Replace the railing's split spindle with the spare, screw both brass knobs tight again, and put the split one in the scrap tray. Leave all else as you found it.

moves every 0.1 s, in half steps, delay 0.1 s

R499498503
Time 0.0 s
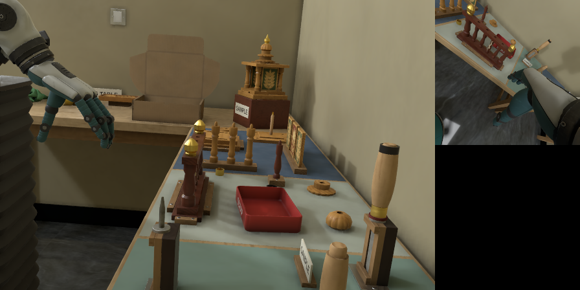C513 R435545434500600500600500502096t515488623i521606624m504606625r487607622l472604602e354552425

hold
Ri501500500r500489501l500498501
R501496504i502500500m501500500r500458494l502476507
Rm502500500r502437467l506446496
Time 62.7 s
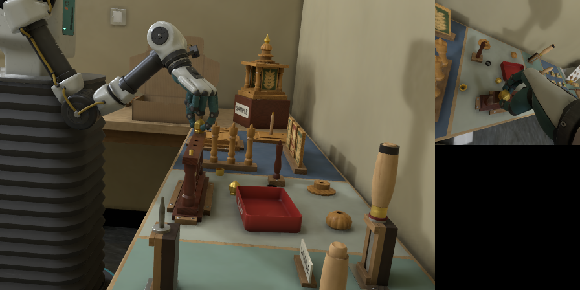C513 R489547498500600500585500447021t516528624i523565625m506563625r490540561l479540555e409547529

R498496504500402500500t500514496i500493498l500500498
R498496504502402499500t499512497i500494499r500501498l500501498
R498496504503400500500t499514496i499493498r500501498
R498496504503398500500t500516495i499493498m500493497l500501499
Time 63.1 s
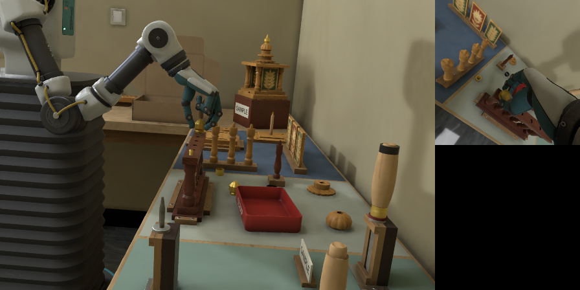C513 R489547498500600499598500518021t516529624i524565625m506563625r490541558l479540552e405548507

R498496504503396500500m500492497r500501499l500501499
R498496504503398500500
R498496504502404499500t500515496i499493498r499501499
R498496504502412499500m500493497
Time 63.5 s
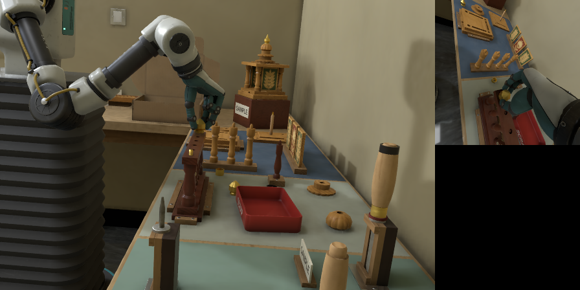C513 R489547498499600499569501572020t516529624i524565625m506563625r490542557l478542551e408540487

R498496504502432499500t500507498i499497499m500497499
R497496503500458500500t500500499i500501500m500501500r501500500
R497496503500486500500t500498500i500503500m500503500
R497496503500506500500t500497500i500504500m500504500
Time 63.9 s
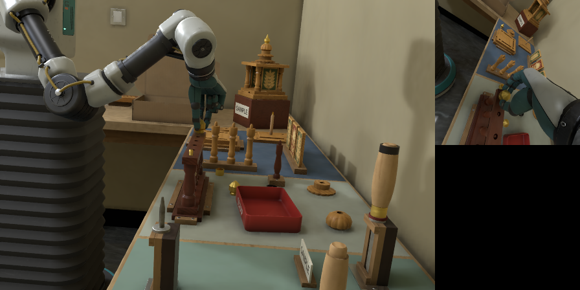C513 R489547498500600500527500596023t516527624i524566625m506564625r490542556l478542551e416534486

R497496503500534500500
R498498501500566500500i500501500
R498498501500594500500m500503500r500498502l500499502
R500498503500610500500i500501500r499499504l500499503
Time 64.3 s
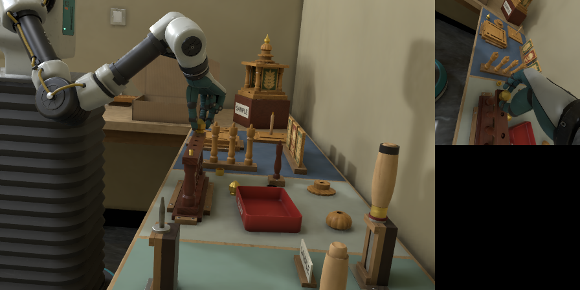C513 R489547498500600500555500584029t515525624i524569625m506568625r491542556l478542551e412536485

R498496504500612500500t500499500l501497504
R498496504500606500500r500499506l501499505
R500496503499600498500m501500500r500499505l500500503
R500498503497598500500r500500504l500500503
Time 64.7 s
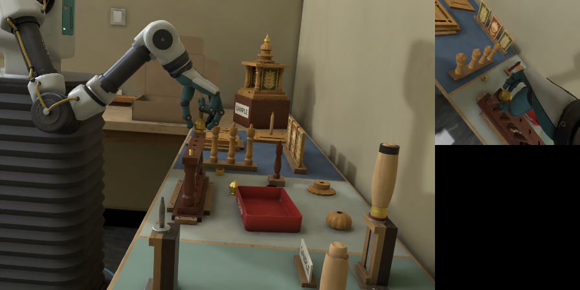C513 R489547498500600501597500524031t515524624i524570625m506570625r490540563l479539556e404546497

R500496503498598501500m500499500r500500503l500500503
R498496504498596501500t500503500i500496500m500495500
R498496504498594501500r500500501
R498498504497574503500t500503500i500496500m500495500
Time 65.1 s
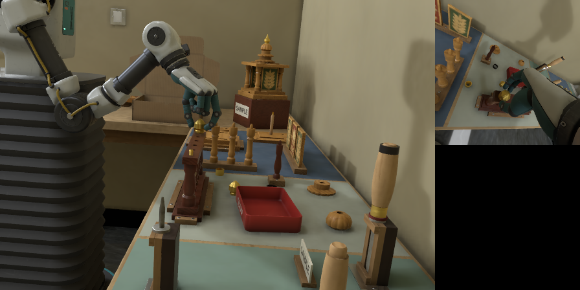C513 R489547498501600501594500466029t515525624i524569625m506568625r490540566l478539560e407548522

R500498503497548503500t500503500i500496500m500496500
R498498501498518501500m500500499
R497498503500496500500t500501500i500499500m500498499
R497498503500466500500t501508498i499498499m500495498r500500498l501500498
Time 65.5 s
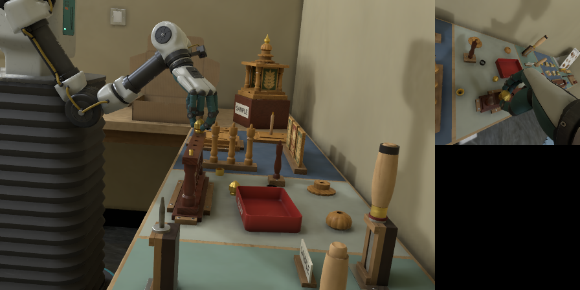C513 R489547498500600500575500434023t515527624i524565625m506565625r490540566l478539560e410546533

R498498501498434501500t501511497i499496498m500493498r500500497
R498496501500414500500m500494498r500500497l501500497
R498496501500406500500t500511497i499494498m500494498r500500497
R498496504500402500500t499513497i499493499m499493498r500500497l500500498
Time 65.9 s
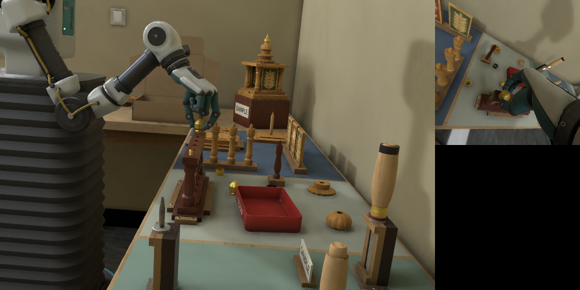C513 R489547498500600500597500474021t516528624i523565625m506564625r490540563l479540557e408548523

R498496504500402500500t499514496r500500497l500500498
R498496504502402499500t499515495i499492498m500492497r500500497l500500498
R497496503503396500500t500515496r500500497l500501498
R497496503501388502500l500501498
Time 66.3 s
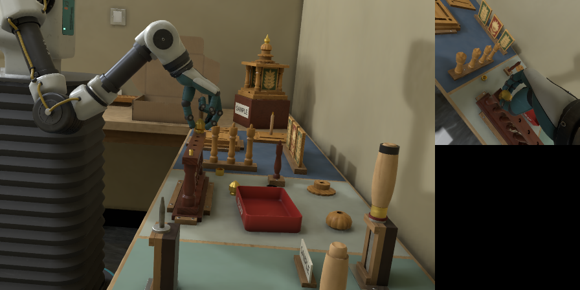C513 R489547498500600499591500541020t516529624i523564625m506563625r490540560l479540554e405546498

R497496503501388502500
R500496503503396500500t500514496i499493498m500493497r500501499l500500498
R500496503502422499500t500507498i500497499m500497499l500500499
R497496503502452499500t500500499i500501500m500501500r500500501l500500501
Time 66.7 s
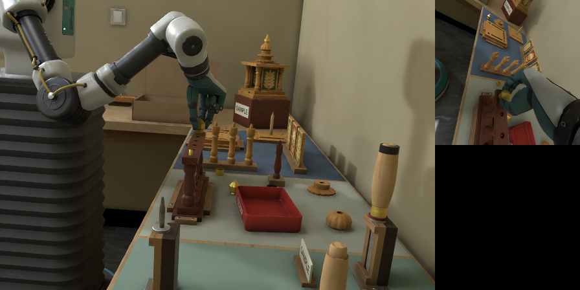C513 R489547498500600500540500592020t516528624i524564625m506563625r491540558l478541552e413536486

R497496503t500498500i500503500m500502500r500499501
R497496503500502500500t500496500i500504500m500504500
R498496501500528500500t500497500
R498496501500556500500
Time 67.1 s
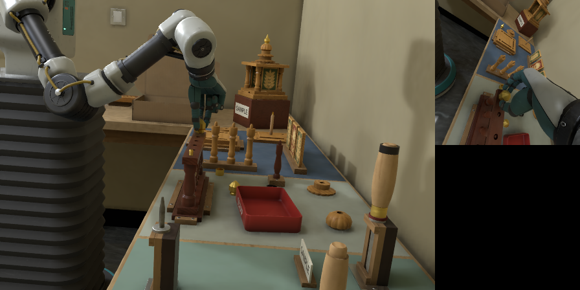C513 R489547499500600500530500595027t515525624i524567625m506567625r491540559l478541553e416534486

R498498501500580500500i500501500m500502500r500500502l500500502
R497498503500594500500i500501500m500502500
R498496504500602500500i500501500r499501504
R500496503500602500500t500500501r499501504l500500502
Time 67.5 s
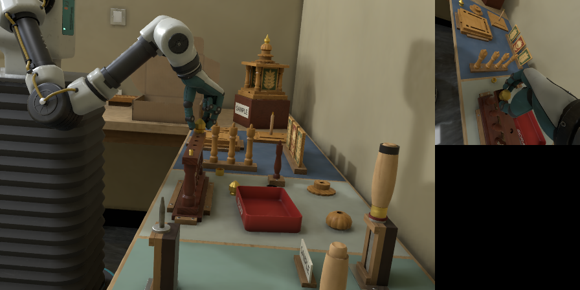C513 R489547498500600500576500565030t515524624i524569625m506569625r491540561l478541555e407540487

R501496504500602500500
R500498503498600501500r500500502l500500502
R498496504498598501500r500500502
R497498503498598501500
